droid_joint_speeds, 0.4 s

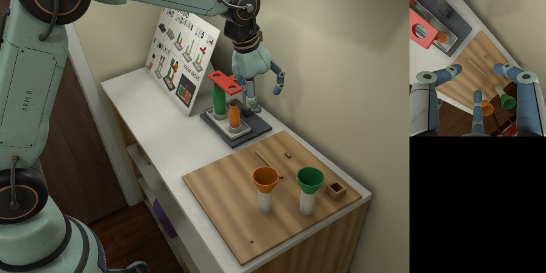R joints 0 16 90 -2 52 78, 544 -3 209, 21 -2 -98, 22 -97 7, 66, tips 0 -41 147, 36 20 146, -35 21 147. Torso joints 213. Base. Camera 115 -603 714, 31 70 -65, 87 -48 -11

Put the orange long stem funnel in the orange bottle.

[0.42, -0.35, 0.72, 0.14, -0.60, -0.97, 0.53, 0.000, 0.000, 0.000, 0.000, 0.000, 0.000, 0.000, 0.000, 0.000, 0.000, 0.000, 0.000, 0.000]
